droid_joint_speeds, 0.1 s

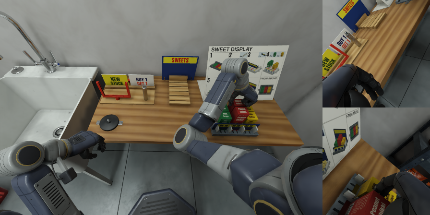R joints -14 49 48 87 -70 -96 47, 457 -441 120, -2 2 -100, -19 -98 -2, 46, tips 15 14 125, 24 75 126, 6 75 125, -10 43 56, -22 41 51. L joints 31 2 -8 133 36 -112 -43, 332 200 102, 0 0 -100, -77 64 0, 14, tips 15 -32 124, 24 -61 126, 7 -60 125, -10 -40 66, -22 -40 59. Torso joints 541. Base. Camera 107 -12 615, 61 -10 -78, -16 -99 0

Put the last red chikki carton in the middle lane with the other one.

[0.04, 0.11, -0.07, 0.04, -0.08, -0.09, -0.11, 0.48, -0.001, -0.016, 0.001, 0.001, 0.018, 0.001, 0.000, 0.013, 0.001, 0.000, 0.000, 0.000, 0.000, 0.000, 0.000, 0.00, 0.00, 0.00, 0.00, 0.00, 0.00, -0.01, 0.86, 0.000, 0.000, 0.000, 0.000, 0.000, 0.000, 0.000, 0.000, 0.000, 0.000, 0.000, 0.000, 0.000, 0.000, 0.000, 0.001, 0.000, 0.000, 0.00]
